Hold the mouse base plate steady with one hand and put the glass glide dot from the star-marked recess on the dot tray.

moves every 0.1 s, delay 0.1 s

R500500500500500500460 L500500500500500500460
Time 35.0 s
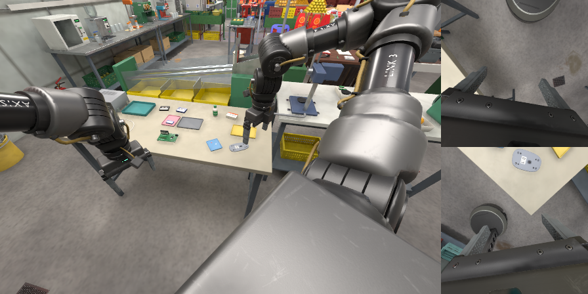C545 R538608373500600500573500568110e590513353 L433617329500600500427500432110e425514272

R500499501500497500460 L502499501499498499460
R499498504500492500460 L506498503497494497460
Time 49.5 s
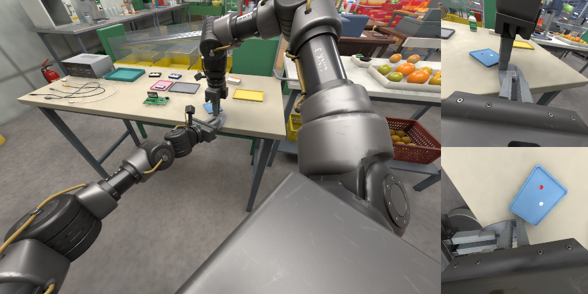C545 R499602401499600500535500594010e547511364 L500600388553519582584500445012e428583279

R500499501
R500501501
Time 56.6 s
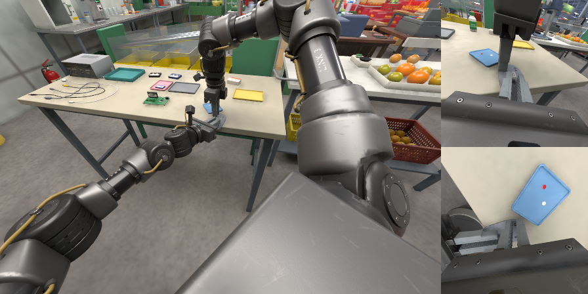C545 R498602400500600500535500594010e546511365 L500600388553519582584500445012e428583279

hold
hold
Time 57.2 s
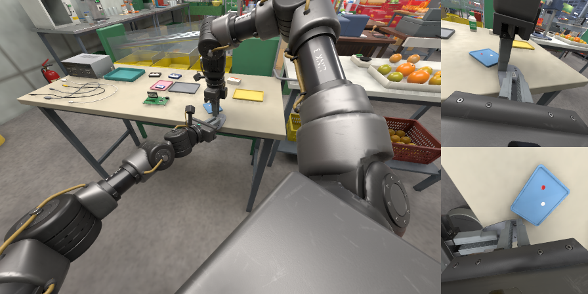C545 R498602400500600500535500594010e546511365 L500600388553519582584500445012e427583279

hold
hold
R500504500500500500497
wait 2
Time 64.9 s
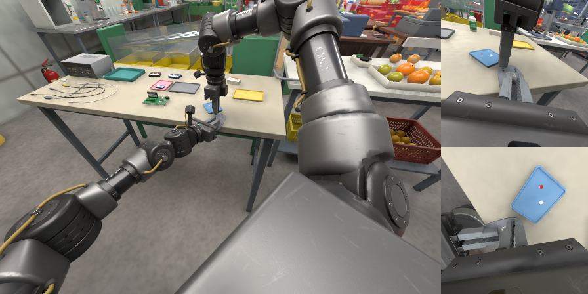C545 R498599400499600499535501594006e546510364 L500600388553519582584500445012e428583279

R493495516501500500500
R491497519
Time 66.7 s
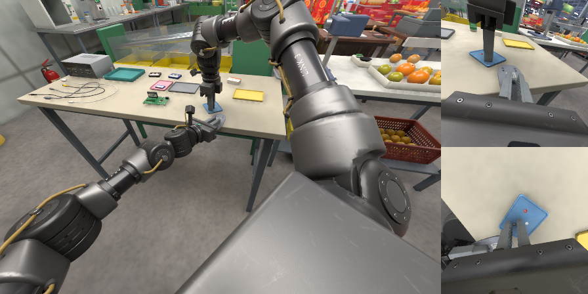C545 R493602411499600500535500594012e535514365 L500600388553519582584500445012e428583279

R501495499 L499498499
R501489496500499500538 L497492496
R503485489500498500500 L493486490500500500500
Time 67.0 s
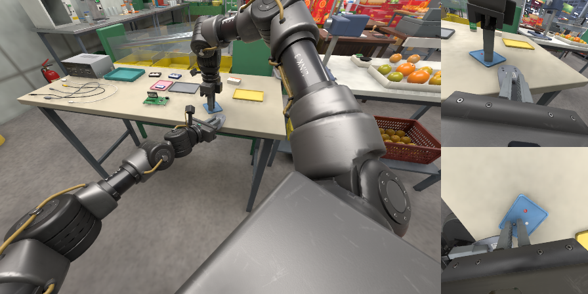C545 R494601411499600500535500594012e536513364 L500599388553520582584500446012e426583278

R506484480500498500500 L489483483
R508488474500498500500 L486486478
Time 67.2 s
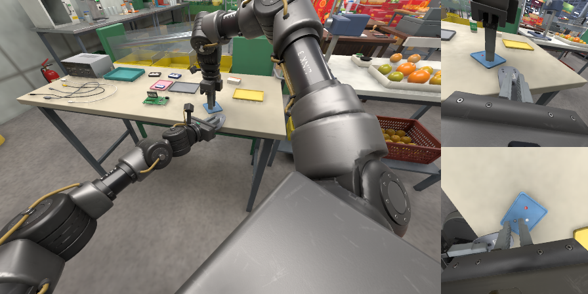C545 R494597408499600500533500594031e539510363 L498596385553520582584500446012e422582277

R509494471500498500500 L485488476
R508501471500497500500 L484492475
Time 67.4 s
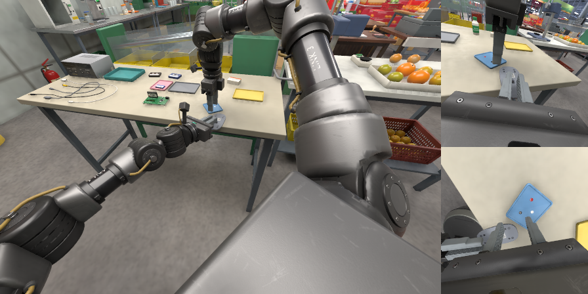C545 R496595403499600501532500595050e544507362 L495593381553520582584500446012e416582275

R508505471 L484494476
R507508475499498499500 L485495478
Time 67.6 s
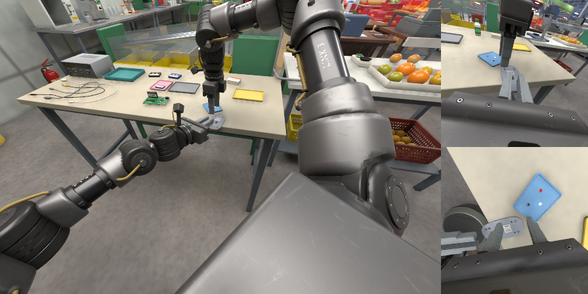C545 R498596397499600501530499595050e549507362 L492592376553520582584500446012e410582272

R506510481499498500500 L488496481
R504511488 L491497486
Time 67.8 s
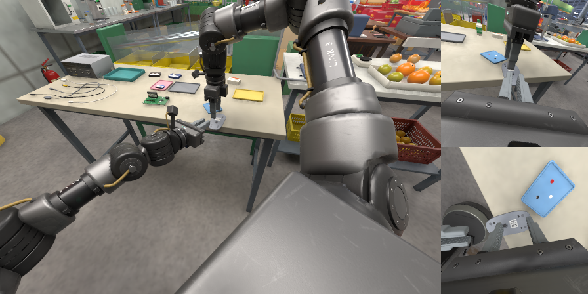C545 R499597392500600501529500596050e551507362 L489591372553520582584500446012e406582270

R502510494500499500500 L494498491
L497499496
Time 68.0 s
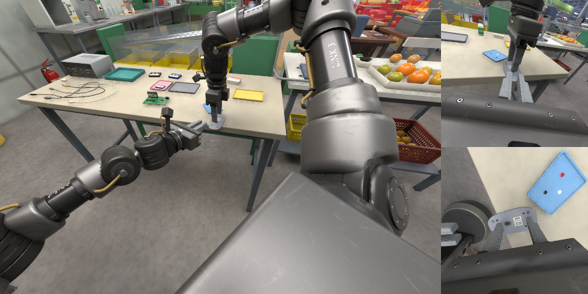C545 R500600390499600500528500596050e552508362 L488590369553520582584500446012e404582268

hold
R500500500 L500500499
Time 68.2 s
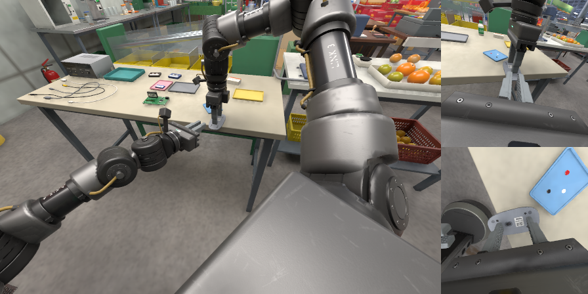C545 R500601390500600500528500596050e552508363 L487590368553520582584500446012e403582268

hold
hold
R500502500 L500500500500500500538
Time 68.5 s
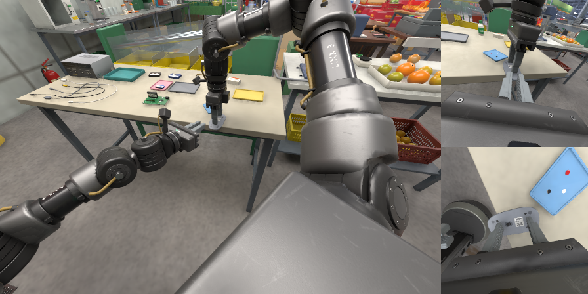C545 R500601390500600500528500596050e552508363 L487590368553520582584500445012e403582268

R500504500
R500506500
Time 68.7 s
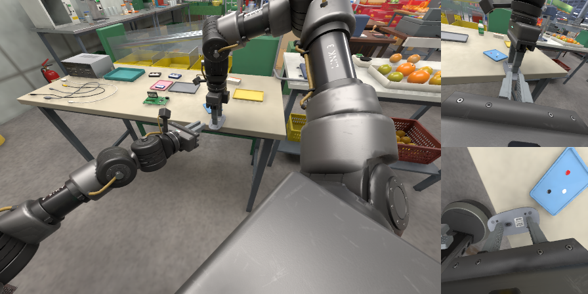C545 R500601390500600500528500596050e552508363 L487590368553520582584500446012e403582268

R500506500
R503505499500496500500
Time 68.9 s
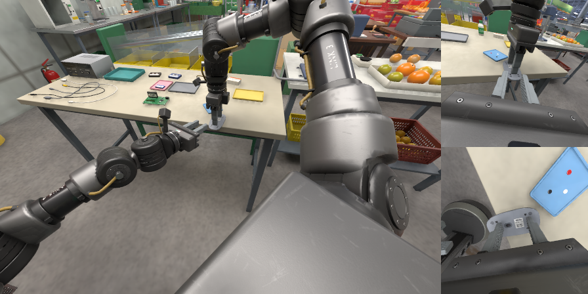C545 R500602390500600501528500596050e552509363 L487590368553520582584500445042e403582268

R506505499500491500500
R511505500500484500500
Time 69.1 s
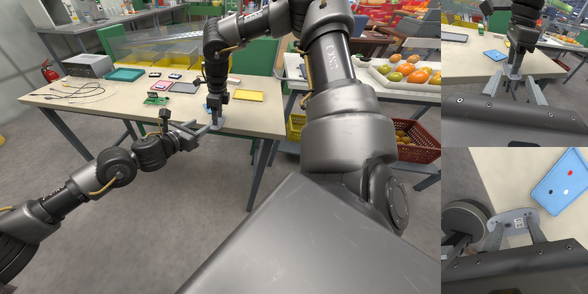C545 R501602390499600501522500597050e553509363 L487590368553520582584500445050e403582268

R515505501500479500500e511503500
R518505502500474499500e513503500
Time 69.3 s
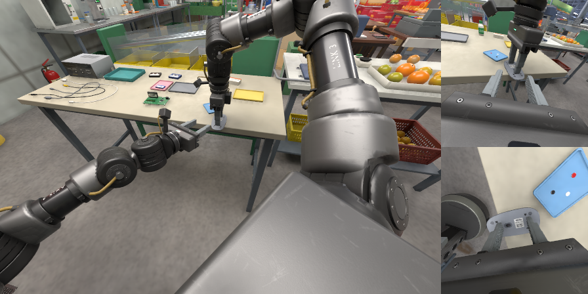C545 R503602390499600500509500600050e555509363 L487590368553520582584500445050e403582268

R520505503500471499500e513501499
R520505505500469499500
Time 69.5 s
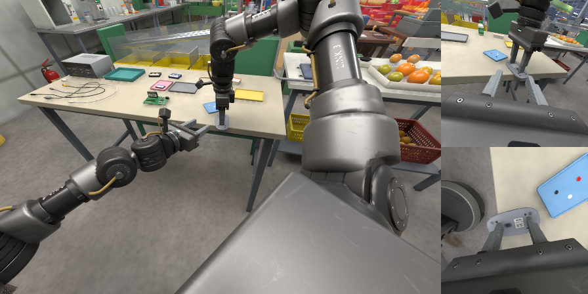C545 R507602390500600500489500599050e558508363 L487590368553520582584500445050e403582268

R520505506500469500500
R520505508500469500500
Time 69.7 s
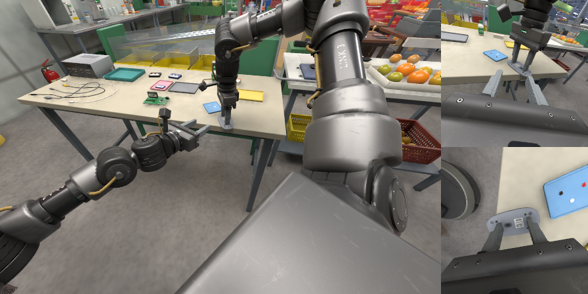C545 R510602392500600500468500595050e560508362 L487590368553520582584500445050e403582268

R520505509500469500500
R519506510501469499500
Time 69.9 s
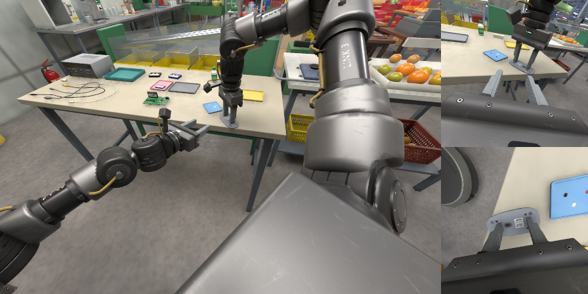C545 R514602393499600500449500586050e563507361 L487590368553520582584500445050e403582268

R517506511501468500500
R516506513500468500500
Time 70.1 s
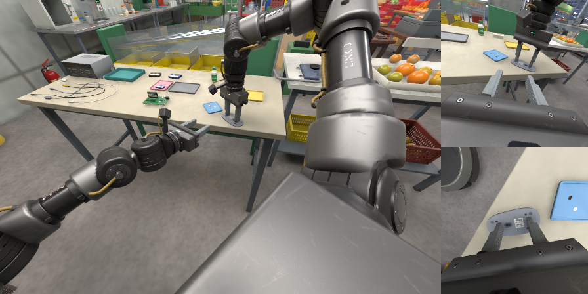C545 R517602395500600500431500573050e564507361 L487590368553520582584500445050e403582268

R516506515500469500500
R515506516501469500500
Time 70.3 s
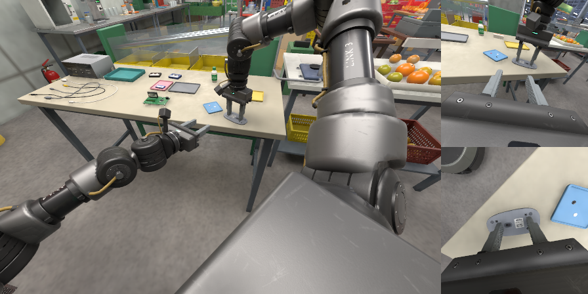C545 R520602398500600500417500556050e564506360 L487590368553520582584500445050e403582268

R514506516501469500500
R513505517500469500500
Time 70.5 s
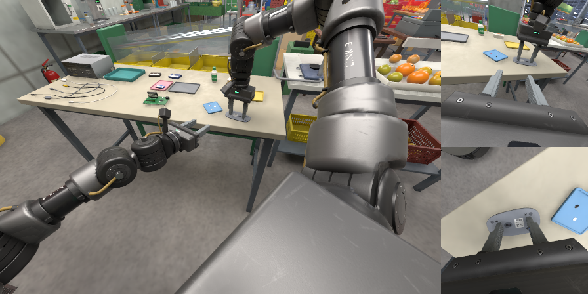C545 R522602400500600500409500542049e564506360 L487590368553520582584500445050e403582268

R512506518500469500500
R511506518500470500500
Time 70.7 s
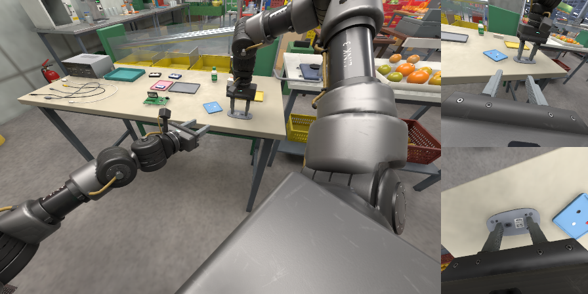C545 R524602403500600500402500522050e563505360 L487590368553520582584500445050e403582268

R509506517500471500500
R508505516500474500500
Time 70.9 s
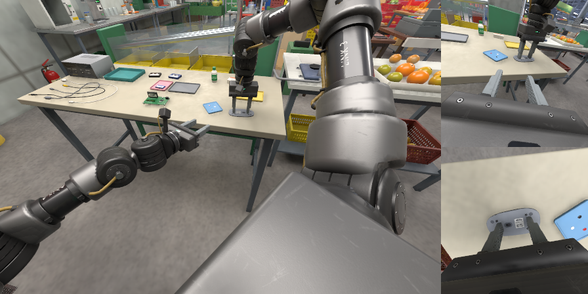C545 R526602407500600500400500497049e561505360 L487590368553520582584500445050e403582268

R506505513500479500500
R505505510500485500500
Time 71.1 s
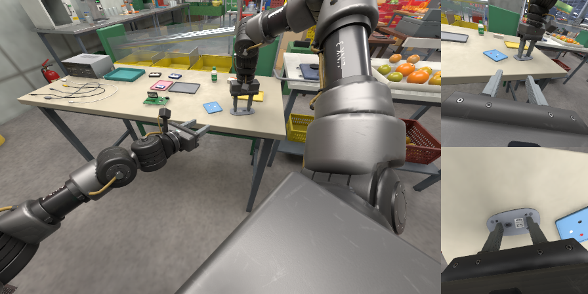C545 R528602409500600500402500482049e560505360 L487590368553520582584500446050e403582268

R504505507500489500500
R503500505
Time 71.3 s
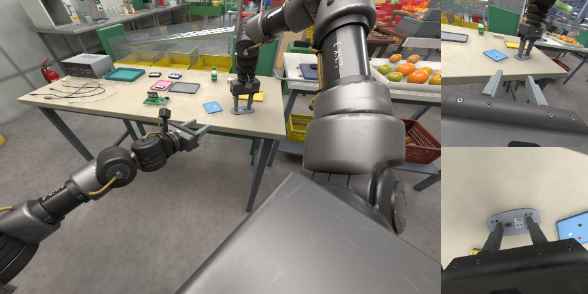C545 R528602411500600500403500474049e559505360 L487590368553520582584500445050e403582268

R501493502
R500481501
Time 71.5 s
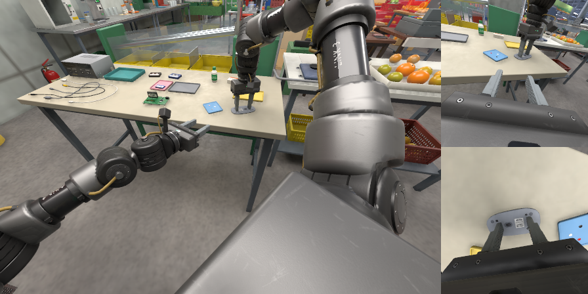C545 R529601411500600500404500473050e559504359 L487590368553520582584500445050e403582268

R500468499e504489492
R500461499e505489492
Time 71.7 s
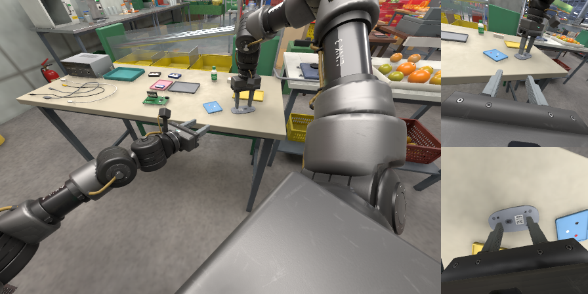C545 R529595411500600500404500473050e559502358 L487590368553520582584500445050e403582268

R500462500
R500470501500500500500
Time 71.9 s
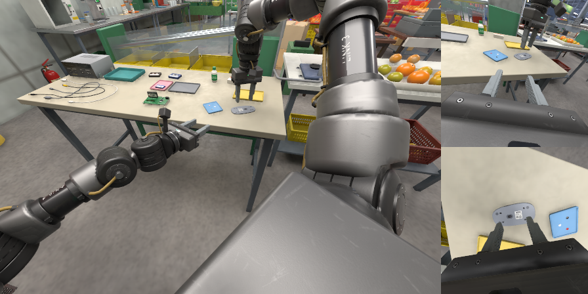C545 R529587411500600500404500473050e560500356 L487590368553520582584500445050e403582268

R499480500
R499490499
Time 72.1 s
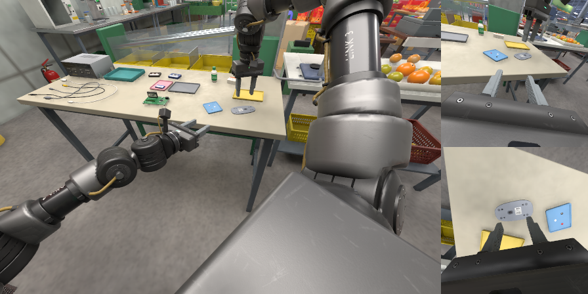C545 R529584411500600500404500473050e559498355 L487590368553520582584500445050e403582268

hold
hold
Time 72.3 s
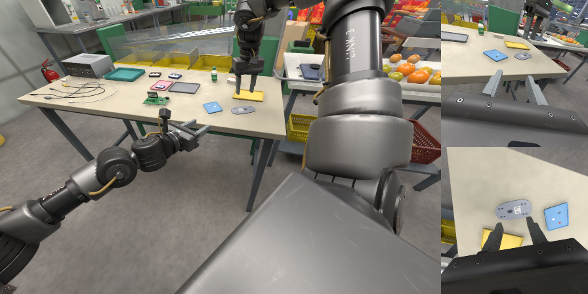C545 R528582411500600500404500473050e559497354 L487590368553520582584500445050e403582268

hold
hold
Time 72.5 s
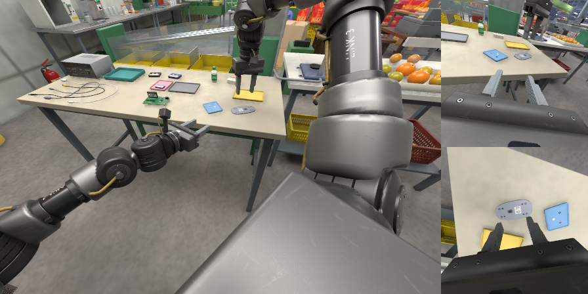C545 R528582411500600500404500473050e559497354 L487590368553520582584500445050e403582268

hold
hold
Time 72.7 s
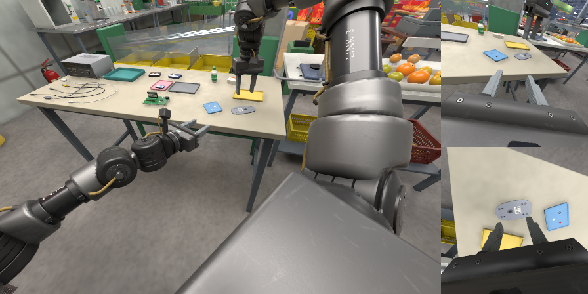C545 R528582411500600500404500472050e559497354 L487590368553520582584500445050e403582268

hold
hold
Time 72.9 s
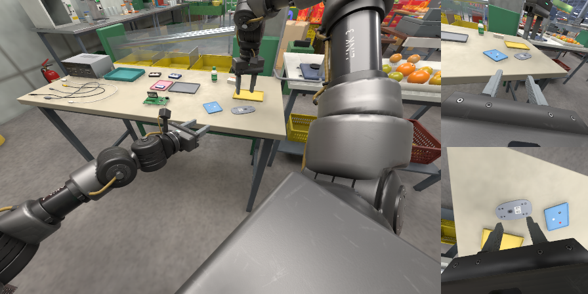C545 R528582411500600500404500472050e559497354 L487590368553520582584500445050e403582268

hold
hold
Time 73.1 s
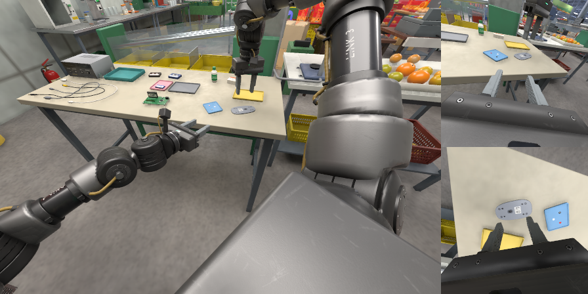C545 R528582411500600500404500472050e559497354 L487590368553520582584500445050e403582268

done
